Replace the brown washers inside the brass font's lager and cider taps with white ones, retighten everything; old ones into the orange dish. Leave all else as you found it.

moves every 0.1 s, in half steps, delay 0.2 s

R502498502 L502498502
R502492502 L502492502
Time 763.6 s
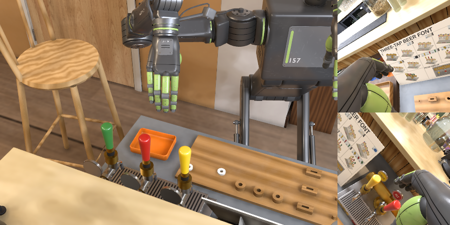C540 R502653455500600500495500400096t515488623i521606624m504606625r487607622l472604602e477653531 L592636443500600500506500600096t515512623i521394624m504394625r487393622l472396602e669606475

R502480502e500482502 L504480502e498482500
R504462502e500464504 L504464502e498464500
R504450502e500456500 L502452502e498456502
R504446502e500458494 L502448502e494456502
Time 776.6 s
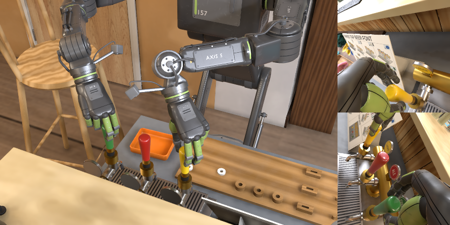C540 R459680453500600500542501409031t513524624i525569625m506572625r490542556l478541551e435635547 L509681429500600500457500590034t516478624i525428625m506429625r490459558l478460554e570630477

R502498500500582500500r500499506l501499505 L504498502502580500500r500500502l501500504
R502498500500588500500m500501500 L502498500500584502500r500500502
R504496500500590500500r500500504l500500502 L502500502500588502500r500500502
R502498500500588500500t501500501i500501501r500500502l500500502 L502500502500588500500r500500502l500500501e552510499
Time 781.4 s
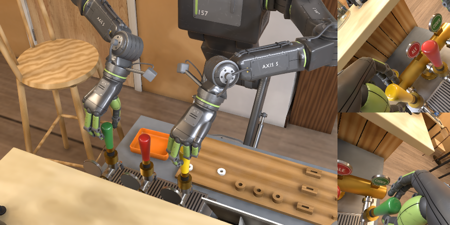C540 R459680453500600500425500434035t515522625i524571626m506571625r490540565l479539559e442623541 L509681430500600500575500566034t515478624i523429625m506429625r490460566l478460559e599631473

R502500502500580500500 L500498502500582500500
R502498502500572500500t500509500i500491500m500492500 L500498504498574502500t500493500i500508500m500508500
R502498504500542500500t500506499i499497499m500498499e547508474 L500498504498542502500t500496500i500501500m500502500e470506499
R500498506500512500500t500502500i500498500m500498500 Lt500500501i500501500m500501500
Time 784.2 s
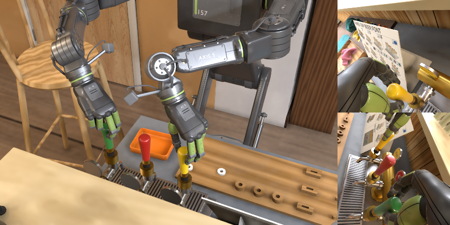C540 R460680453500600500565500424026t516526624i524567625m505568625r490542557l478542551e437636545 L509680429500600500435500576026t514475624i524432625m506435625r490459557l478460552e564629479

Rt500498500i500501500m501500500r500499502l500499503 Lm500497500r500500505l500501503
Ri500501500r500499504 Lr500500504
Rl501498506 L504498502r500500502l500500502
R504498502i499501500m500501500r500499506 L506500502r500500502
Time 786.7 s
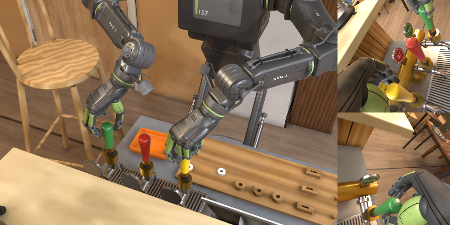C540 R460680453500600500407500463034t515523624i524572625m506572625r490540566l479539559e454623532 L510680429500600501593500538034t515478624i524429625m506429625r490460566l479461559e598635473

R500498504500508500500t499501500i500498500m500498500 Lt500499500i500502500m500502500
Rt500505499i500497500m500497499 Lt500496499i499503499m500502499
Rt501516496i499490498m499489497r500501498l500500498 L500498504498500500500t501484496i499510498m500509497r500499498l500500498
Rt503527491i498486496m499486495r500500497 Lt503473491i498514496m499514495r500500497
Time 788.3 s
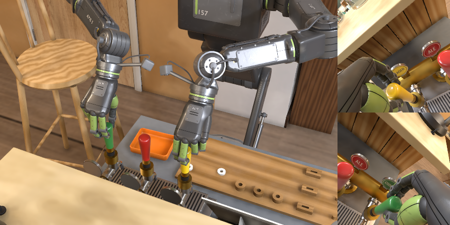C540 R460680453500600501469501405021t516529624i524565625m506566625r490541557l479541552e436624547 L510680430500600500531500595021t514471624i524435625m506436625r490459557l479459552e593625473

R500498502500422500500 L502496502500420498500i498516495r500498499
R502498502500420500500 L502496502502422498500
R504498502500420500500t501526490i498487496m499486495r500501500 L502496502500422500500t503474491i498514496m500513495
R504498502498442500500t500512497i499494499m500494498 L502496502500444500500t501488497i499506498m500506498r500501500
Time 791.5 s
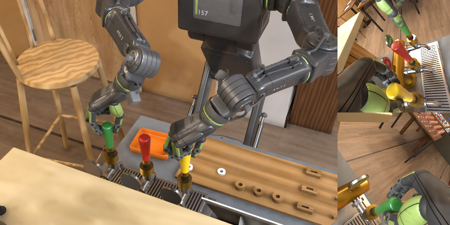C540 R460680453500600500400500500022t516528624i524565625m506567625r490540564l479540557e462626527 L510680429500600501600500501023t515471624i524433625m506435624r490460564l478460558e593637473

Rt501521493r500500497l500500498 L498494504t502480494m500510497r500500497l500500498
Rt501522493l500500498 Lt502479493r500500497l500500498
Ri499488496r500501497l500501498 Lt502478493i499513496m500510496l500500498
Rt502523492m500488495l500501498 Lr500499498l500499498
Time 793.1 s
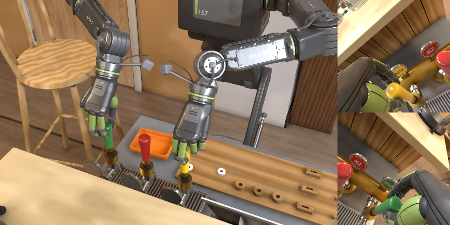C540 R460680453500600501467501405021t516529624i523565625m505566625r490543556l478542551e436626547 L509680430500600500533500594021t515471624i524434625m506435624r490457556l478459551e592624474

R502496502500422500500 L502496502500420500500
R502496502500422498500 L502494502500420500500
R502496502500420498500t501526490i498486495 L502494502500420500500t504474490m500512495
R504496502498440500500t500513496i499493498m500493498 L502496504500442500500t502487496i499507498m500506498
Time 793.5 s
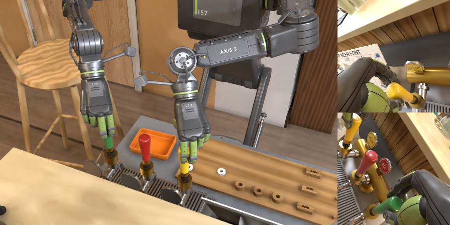C540 R459680453500600501528501404021t516529624i523565625m505566625r490543556l478542551e433631550 L509680430500600500472500596021t515471624i524434625m506435624r490457556l478459551e577623476

R504496502498472500500t500499500i500501500m500501500 L502496504500474500500t500501500i500499500m499500500
Rt500498500i500502500m500502500 Lt500502500i500498500m500498500
Rt500496500i500504500m500504500 Lt500504500i500496500m500496500
R504498502500522502500t500496500i500504500m500504500 L504496502500522500500i500496500m500496500
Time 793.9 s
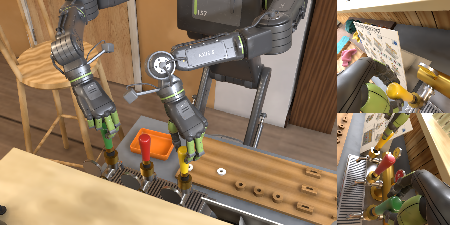C540 R459680453501600500564500423023t516528624i523566625m505567625r490543556l478542551e436636545 L509680430500600500435500576023t515472624i524433625m506435625r490457556l478459551e564626479

R502500502500554502500t500497500e481476523 L502498500500554500500e551484483
R502498502500574502500t499497500m501500500r500498504l500498504 L504498500500574500500t500502500i500499500m500498500r500502504l500500503
R504496502500578500500r500499504l500499503 L506498502502578500500l500501503
R504498500500580500500m501500500r500498507l501498505 L504498502502580502500r500502507l501502506
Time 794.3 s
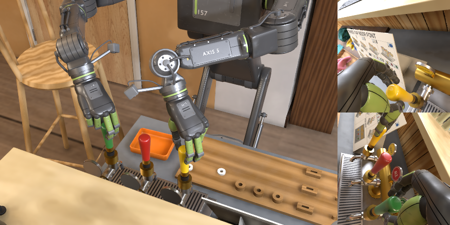C540 R459680453500600500549500413032t516524624i523570625m505572625r490543556l478542551e434634548 L509679430500600500451500587031t515476624i524429625m506430625r490457556l478459551e570624478

R502498500500582500500l500500503 L502500500500582502500r500501504l500501503e573502488
R502498500498586500500r500500504l500500503 L502500502500584500500m500499500r500500504l500500503
R502496500498588500500r500500502l500500502 L502498502500584500500r500500502l500500502
R502496500500588500500r500500502 L502498502500586502500r500500502e554512497
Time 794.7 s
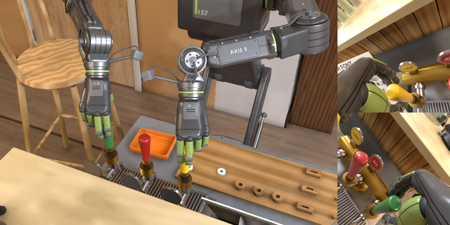C540 R459680453500600501491501400034t516522624i523571625m506571625r490540563l478540556e434626550 L509680430500600500510500600033t514477624i524428625m506429625r490459562l478460556e586623474

R502498502500586500500l500500501 L502498502500586502500r500500502
R502496502500582500500r500500501l501500501 L502498500500582502500l501500501
R502498502500580500500 L502498500500578500500r500501501
R502500502500580500500 L500498502500578500500
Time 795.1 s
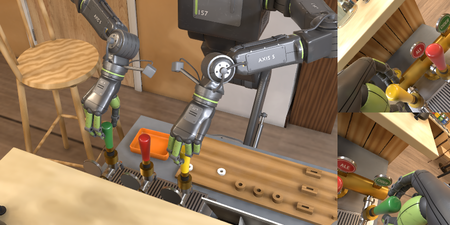C540 R459680453500600500432500426034t516522624i523571625m506571625r490540565l478540558e442622541 L509679430500600500568500573034t514477624i524428625m506428625r490459565l478460558e598626473

R502500502502580500500l500499501e575510450 L500498502500580500500l500501501
R502498504502574500500t499504500i500495500m500495500 L500498502500576500500t501497500i500504500m500504500
R502496504500548500500t499511500m500489500 L500498504500550502500m500503500
Ri500495500m500495500 Lt501490499i499504499m500504499r500499499l500500499
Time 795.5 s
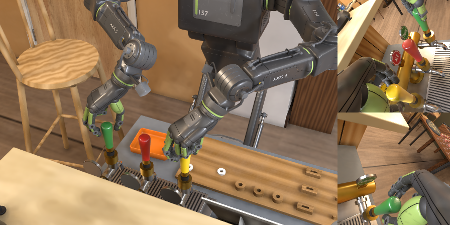C540 R459680453500600500402500478034t516522624i523571625m506571625r490540566l479539559e455624531 L509680430500600501597499523034t514477624i524429625m506428625r490460566l479461559e597634473

R498498504500502500500t500498500i500495500m500499500 L500496506498504500500t500494501i500504500m500504500r499500500l500499500
Rt501504499i500497499m500496498 Lt500503501i500499501
Rt502517495i499492497m499489496r500500498l500501498 Lt500498500i500501500m500501500
R500498504500496500500t503524493i499491497m499488496r500500497l501500497 L500498502500496500500t501485495i499507498m500505498r500499498l501500498
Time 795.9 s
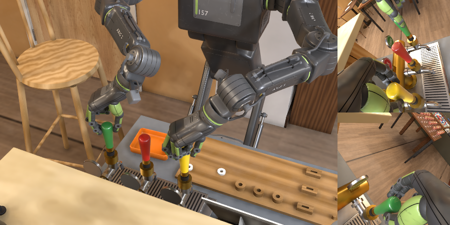C540 R460680453500600500400500500025t514526625i524566626m506567626r490540566l479539560e462625527 L509680430500600501600500501025t515472624i523432625m506433625r490460565l479461559e593636473

R500498504500470500500t502523493l501501497 L500498502500468498500t502477493i499510497m500507497r501500497
R500498504500438500500i498491497m500489496r500500497l501501497 L500496504500438498500t502480493l501500497e534468502
R500498504498424500500i498490497r500500497e434488545 L500496506500424500500t503479494i498512497m500510497r500500497
R498498506498422498500t501524492i498489497m500488495r500500497l500500498 L500496504500422500500t503479493m500510496r500500497l500500498
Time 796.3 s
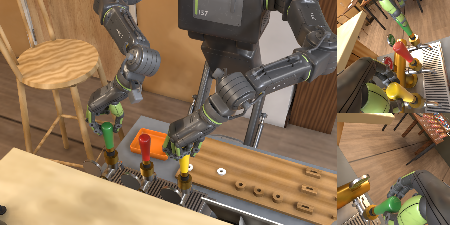C540 R460680453500600501400500490022t516528624i524565625m506565625r490540563l479539557e459624529 L509680430500600501599500510023t514471624i524433625m506434625r490460564l479460558e595635472

R498498504500422498500t501527490i498487496m500486494r500500497l500500498 L500496502500422500500t504478493m500511496r500500497l500500498e496474502
R498498502500418500500t502530488i498486495m500485493l500500498 L500498502500418500500t504476491i498513496r500500497l500500498
R500498502500414500500r500501497l500501498e450510548 L500498502500412500500t504475491i498514496m499512496l500499498
R500498504500414498500l500501498 L500498504500412500500t504472489i498515495m499513495r500499497l500499498
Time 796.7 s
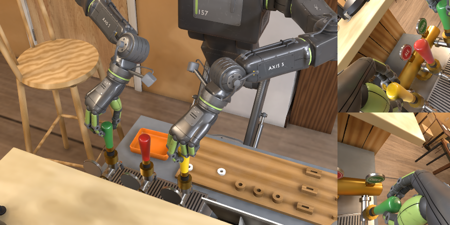C540 R460680453500600500423500437022t516528624i523565625m506565625r490540560l479540554e445622539 L509680430500600500578500563022t514470624i524433625m506434625r490460561l479460555e599627473

R500498502500416498500t501529489e468512534 L500496504500414500500t504471488l500499498
R500498502498416500500r499501499l500501499 L500496502500414500500l500499498
R502498502498418500500 L500496500500418498500i498515495m500513494r499499499
R500498502500422498500 L502496502500420498500
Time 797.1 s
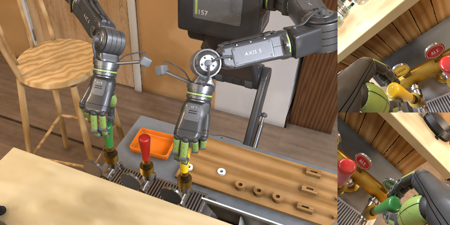C540 R460680453500600501477501403022t516528624i524565625m507565625r491541557l479541552e435625548 L509680430500600500524500597021t515470624i524433625m506435625r491459558l479459553e590622474

R500498502500422500500t500524492i498489497m499487495r500501499 L502496502500420500500e415506520
R502498504500420500500t500520493i499490497m499489496 L502496502500420500500r500498499
R504498504500428500500t500514496i499494498m500493497 L502496504500430500500t503481494i498510498m499509497r500499499
R504498502498458500500t500503499i500498499m501498499r500499500 L502496504500460500500t501495499i500502500m500502500r500501500
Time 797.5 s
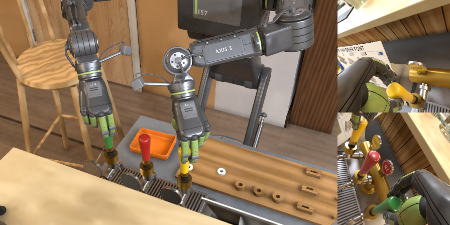C540 R459680453500600500536500407022t516528624i524565625m506565625r490542556l478542551e433632549 L509680430500600499463500593021t515470624i524433625m506434625r490459557l478458552e574623477

Rt500499500i500501500m501501500 L504496502t500501500i500499500m500499500
R504498504500498502500t500497500i500503500m500503500 Lt500503500i500497500m501497500
Rt500495500i500506500m500506500r500500501l500499501 Lt500504500i500495500m500496500
Rt499495500i500506500r500499502l500498504
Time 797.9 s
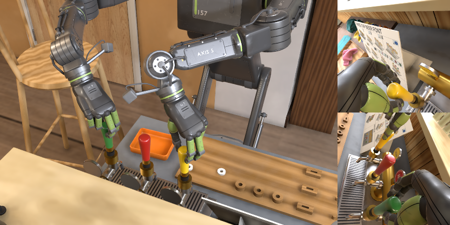C540 R459680453501600500565499424025t516526624i524566625m507566625r490542556l478542551e436636545 L509679430500600500435501576024t514472624i524432626m506433625r490459556l478458551e564625480

R502498500t499497500i500502500r500499506l500499503 Lt500504500i500500499r500500502l500501501
Rt499500500r500499504l501499505 Li500501500r500502503
Rt500501500l500500503 Lr500501506l501502505
R506496502r500501504l500500503 L504500502t501501500r500500504l500500504
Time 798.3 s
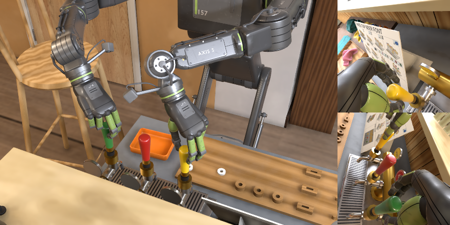C540 R459680453500600500565500424035t515521624i524572625m507572625r490541559l478540554e436636545 L509679430500600500435501576032t514476624i524428625m506429625r490459557l478459552e564625480

R506496500 L506500502m500499500r500500503l500501503
Lr500500502l500500502
Rr500500502l501500501 Lr500500502
Rr500499501 Lr500500502l501500502
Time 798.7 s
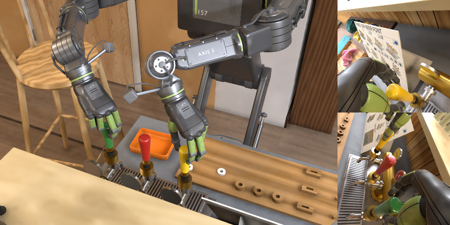C540 R460680453500600500565500424034t515522624i524571625m507572625r490541564l478540558e437636545 L509679430500600500435501576034t515478624i524429626m506429625r490460562l478460556e564625480

Rr500499501l500499501 Lr500500502
R502498502500524500500l500499501e491488512 L502498502500524502500
R502498502500558500500 L502500502500558502500l500500501
R504496502500576500500 L506498502500574500500e569486477
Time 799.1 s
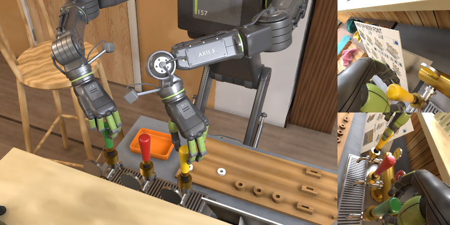C540 R460680453500600500563500422034t515522624i524571625m507572625r490540566l478540559e437636545 L509680430500600500437500578034t515478624i524429626m506428625r490460565l479461558e564625480

R506496502500578500500 L506496502500578500500
R504496502500578500500 L504496500502578500500
R502498500500582500500e513482489 L502498500502582502500e571502488
R502498500500586500500e519506475 L500500500500584502500
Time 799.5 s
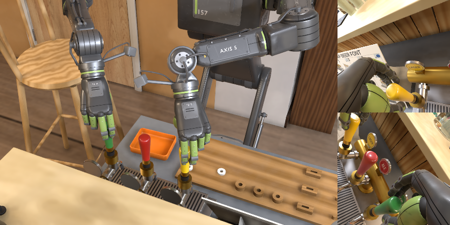C540 R460680453500600500513500401034t515522624i524571625m507572625r490540566l478539559e433629550 L510680430500600500488500599034t515478624i524429626m506428625r490460566l479461559e579622475

R502498500500588500500 L502498502500586502500
R502498500500588500500 L502498502500586500500e550512497
R502496500500586500500 L502498502500584500500
R502498502500584500500 L502496502500580502500
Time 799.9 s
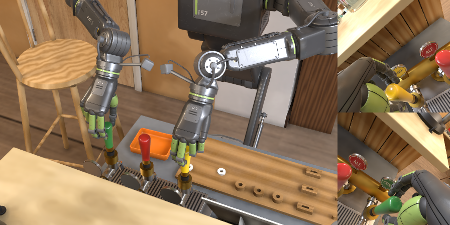C540 R460680453500600500451500413034t515522624i524571625m507572625r490540566l478539559e437627546 L509680430500600500550500587034t515478624i524429626m506428625r490460566l479461559e594624474

R502500504500580500500 L502498500500578502500
R502500502500580500500 L500498500500580500500
R500498502502580500500e579500448 L500500502500580500500
R500498504502574500500t500505500i500495500m500494500 L500498504500574502500t500495500i500506500m500506500
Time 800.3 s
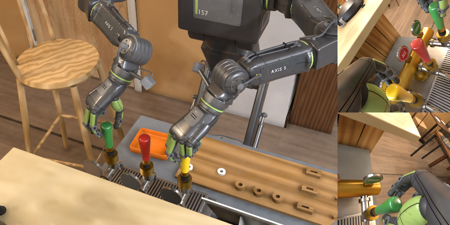C540 R460680453500600499409500458034t515522624i524571625m507572625r490540566l478539559e448626536 L510680430500600500590500543034t515478624i524429626m506428625r490460566l479461559e600629473

R502496504500546502500t500502500i500499501m500498500 L500498504500548502500t500490500m500511500
Rt501512498i499495499m499494498r500500498l501500499 Li500507500m500505500
Rt502523493i498490497m499489496r500500497l501500497 Lt500501500i499502499
Rt503529489i498485495m499485494r500500497 L500498506498500498500t500490497i499507498m500505497r500499499l500500499
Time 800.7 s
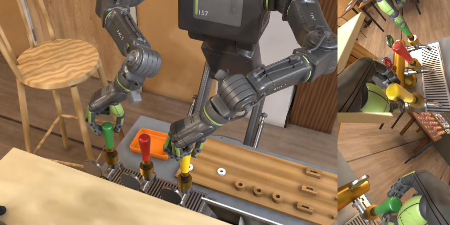C540 R460680453500600500400500500028t515525624i524569626m507569625r490540566l478539559e461627527 L510680429499600501600501501024t515473625i524433626m506435626r490460566l479461559e593636473

Rt502526490r500500497l501500497 Lt502478492i498512496m500511495r500500497l500500497
R498496502500494500500t502526490m500485494r500500497 L500496502500494500500t502477493l501500497
R500496502500466498500r500500497l500500498 L500496502500466500500t502479493m499510496r500500497e520480501
R500496504500436498500r500500497l500500498e442484535 L502496504498436500500i498512497r500500497l501499498
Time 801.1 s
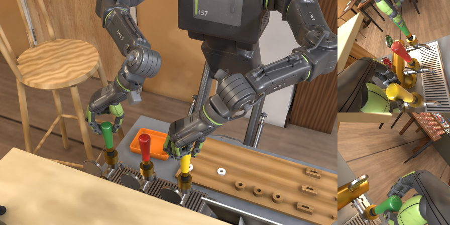C540 R460680453500600500400500499022t516530623i523567625m506567625r490540562l479539556e462627527 L510680430500600500600500501022t515472624i524434625m506435625r490460564l478461557e593636473

R500496506498424500500t501526490l500500498 L502496506498424500500l501499498
R498496506498422500500r500501497l500501498 L500496504500422500500r500500497l500500498
R498496504500422500500 L498496502502420500500t503478493i498513496m500512496l500500498e492470504
R500496502500420500500 L498496504502418500500t503479493i498512496m500511496r500499497l500500498e478500499
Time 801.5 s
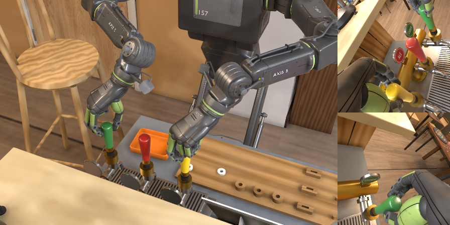C540 R460680453500600500411500454022t516530623i524567625m506567625r491540559l479539553e451624534 L510680430500600500589500545022t514472624i524435626m505435625r490460561l479460555e600629473

R500498502500416498500r499501499l500501499 L500496504500416500500l500499498e468510498
R500498502500416498500e458512544 L500496502500416500500t504475491i498514496m500512495
R500498504498416500500e468508534 L500496502500414500500t505472489i498515495m500513494r500499499l500499499
R500498502498416500500r500502499l500501499 L500496502500414498500t505470489i497516495m500514494l500499499
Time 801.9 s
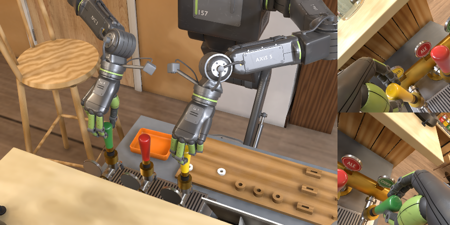C540 R460680453500600501455501411022t516530623i524567625m506567625r490541557l478541552e439625544 L510680430500600500546500589022t514472624i524435625m506436625r490459557l479459552e597626473

R500496502500420498500 L502496502500418498500r499499499
R500498502500422498500 L502496502500420500500r499499499
R502498502498420500500 L502496502500420500500
R504496502498420502500 L502496502500422498500e409506525
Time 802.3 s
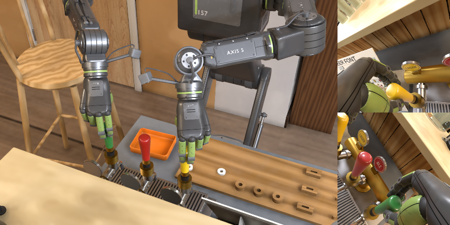C540 R460680453500600501515501401022t516530623i524567625m506567625r490543556l478542551e433629550 L509680430500600500485500599021t515472624i524435626m506436625r490458556l478458551e583625474

R504496502498428500500t500517495i499491498m499491497 L502496502500430498500t503480494i499511497m500509497r500499500
R504496502498458500500t500504499i500498499m500498499 L502496502500460500500t501495499i500503499m500502499r501500500
Rt500498500i500501500m500501500 Lt500502500i500498500m500499500r500501500
Rt500497500i500504500m501503500 Lt500503500i499496500m500497500
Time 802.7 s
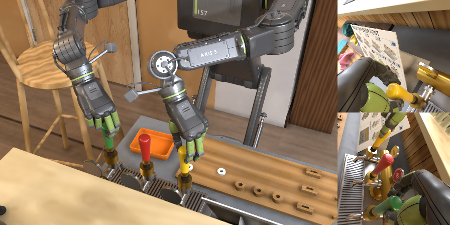C540 R459680453501600500563499422022t516530624i524567625m506567625r490543556l478542551e436636546 L509680430500600500437500577022t515472624i524435626m506435625r490458556l478458551e566626479

R504498502500510500500t500497500m500503500 L504496502500510500500t500505500i499494500m500494500r499500501l500500501
R502498502502540500500e487482515 L504498502500540500500t501505500m500494500r500500504l500502504e537490486
R502498502502568502500t500497500i500499500r500499502l500499501 L504500502500568500500t501503500m500497500r500501503l500501503
R502498502500578502500t499497500i500499500r500498504l500498504 L504498502500578502500r500501506l501502505
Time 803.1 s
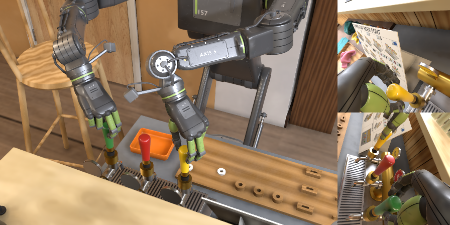C540 R460680453500600500559500419029t516526624i524571625m506570625r490543556l478542551e436636546 L509679430500600500441500580032t514476624i523429626m506430625r490458557l478458552e565626479

R504498502498578500500i500500501r500499503l500499503 L504498502500578502500i500501500l500500503e575492484
R504498500498580500500r500499506l501499505 L504498500500580500500t500499500r500500504l500500503
R502498500500584500500i500501500r500499505 L502498500502582500500l500500502
R502496500500588500500t499499501r500499505l500500503 L500498502502586502500r500500502
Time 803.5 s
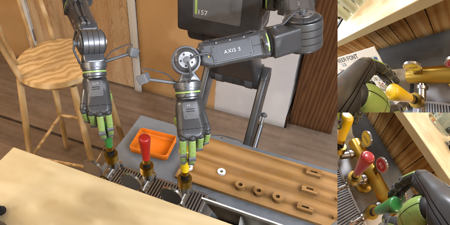C540 R460680453500600500506500400032t516523624i524570625m506571625r490541559l478540554e433628550 L509679430500600500495500600035t515478624i523428626m506429625r490460563l478460557e581623475

R502496500500588500500r500500502l500500502 L502498502500586502500e556514495
R504496500500586500500r500500502 L504498500500584502500l501500501e544508498
R502498502500584500500 L502498502500582502500r500500501
R502498502500582500500l501500501 L500498502500580502500l501501501
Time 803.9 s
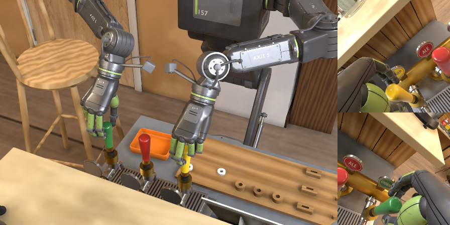C540 R460680453500600500444500417034t515522625i524571625m506571625r490540565l478540558e438623545 L509679430500600500556500583034t515478624i523429626m506429625r490460565l478460559e596626473

R502500502500580500500 L500498502500578500500
R502498502500578500500l500499501 L502498500500580500500
R500498504500578500500 L500498502500580500500
R500498504500562500500t500506499i500490500m500490500 L498498504498562502500t500490500i500506500m500510500
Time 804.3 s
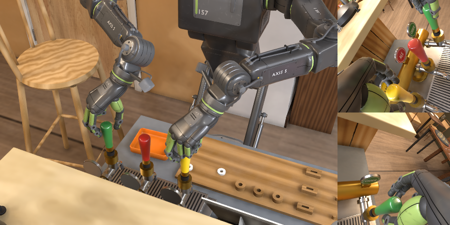C540 R460680453500600500406500465034t515522625i524571625m506571625r490540566l479540559e450623534 L510679430500600501593499536034t515478624i523429626m506429625r490460566l479461560e599631473

R502500504t500506499 L500498504498530502500
R500498504500506500500t500505500i500495500m500495500 Lt500495500i500506500m500506500
Rt501505499i499499499 Lt500495498i500504499m500503498
Rt502517496i499494498m500494497r500500498l501501498 Lt501482494i499509497m500508496r500500497l500500498
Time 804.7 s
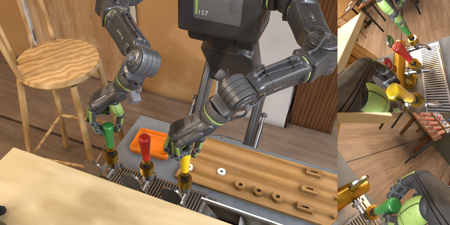C540 R460680453500600500400500499025t515524624i524564626m506564626r490540566l478539560e461626527 L510680429499600500600501501024t515473625i524433626m506435626r490460566l479461560e593636473

Rt503527491i498487496m499487494r500500497 Lt503471489i498513495m499512494
Rt503530489i498485495m499485493r500500497l501501497 Lt503469488i498515495m499514494r500500497l501500497
Ri497484495m499484493r500500497 Li498516495r500500497l501499497
Rr500500497l500500498 Lm500514494r500500497
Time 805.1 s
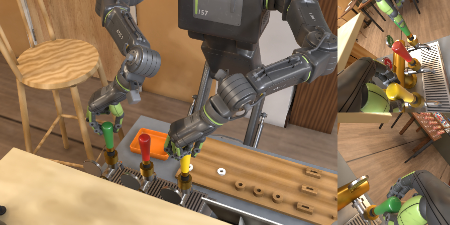C540 R460680453500600500400500500022t515527624i524564625m506564625r490540564l479540558e462626527 L510680429500600500600500501022t515471624i524434625m506436625r490460564l479461558e593637473

R498496506r500500497l500500498 L498492506r500500497l500500498
Rt502529489r500500497l500500498 Lr500500497l500500498
R498496506
Rr500501497l500501498 Lr500499497l500499498
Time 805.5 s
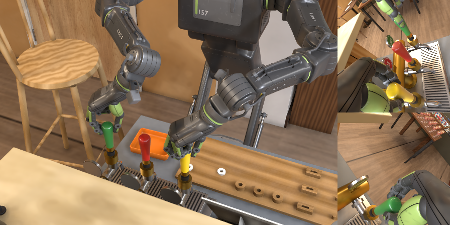C540 R460680453500600500400500499021t515527624i523564625m505564625r490540560l479540555e461626527 L509680430500600500600500501021t515471624i524434625m507436625r490460560l479461555e593636473

hold
R500496504500498500500 L500492504500498500500
R500496504500472500500r499501499l500501498e479488513 L500492504500474500500t504470488r500499499l500499499e512484501
R500496504500440500500 L500492504500442500500
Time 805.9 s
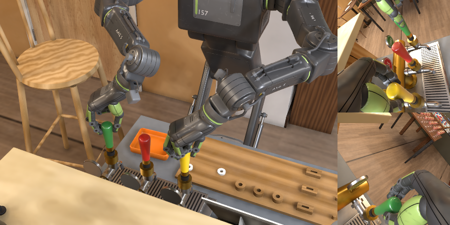C540 R460680453500600500400500499021t515528624i523564625m505564625r490541557l478541553e461626527 L509680430500600500600500501021t515471624i524434625m507436625r490459557l478460552e593636473

R500496508500426500500 L500492506500424500500
R498496506500422500500t501529489r500501499 L500494506500422500500r499499499l500499499
R498496504500422498500e444496545 L498494506500420500500
R500496504500420498500 L500494504500416500500
